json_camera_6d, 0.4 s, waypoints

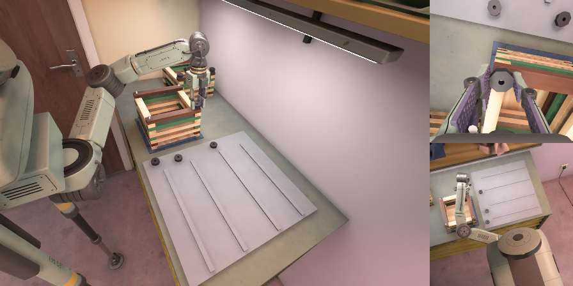R -79 -173 868, -10 72 69, -76 39 -51, 32. Base. Camera 674, 10 -72 -69
{"arm": {"position": [-0.079, -0.173, 0.868], "rotation": [0.639, 0.577, -0.509, -0.763, 0.394, -0.513], "gripper": 0.032}, "base": [0.000, 0.000, 0.000]}

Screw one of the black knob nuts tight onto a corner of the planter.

{"arm": {"position": [-0.079, -0.173, 0.868], "rotation": [-0.164, 0.672, -0.722, -0.982, -0.181, 0.054], "gripper": 0.022}, "base": [0.000, 0.000, 0.000]}
